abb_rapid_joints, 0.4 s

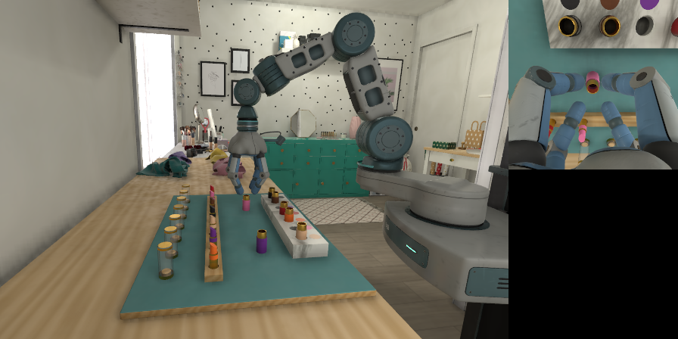R joints 51 -48 15 109 0 55 -60, 523 -147 83, 0 0 -100, 54 84 0, 38, tips 0 -28 157, 28 0 158, 0 28 158, -28 0 158. Torso joints 484. Base. Camera 466 596 282, 5 -98 -20, -100 -5 2
MoveAbsJ [51.2,-48.3,15.5,109.4,-0.3,55.4,-60.0], vmax, fine, tool0;
g_MoveTo 37.7;
Set_thumb [0.0,-28.3,157.2];
Set_index [28.0,0.0,157.8];
Set_middle [0.0,28.5,157.8];
Set_ring [-28.1,0.0,157.6];
Set_torso [483.9];
Set_base [0.0,0.0,0.0];

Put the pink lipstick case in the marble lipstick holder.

MoveAbsJ [51.3,-48.4,15.9,109.7,-0.1,54.2,-60.0], vmax, fine, tool0;
g_MoveTo 37.5;
Set_thumb [0.0,-28.8,157.2];
Set_index [28.1,0.0,157.7];
Set_middle [0.0,28.3,157.9];
Set_ring [-28.0,0.0,157.6];
Set_base [0.1,0.0,0.0];
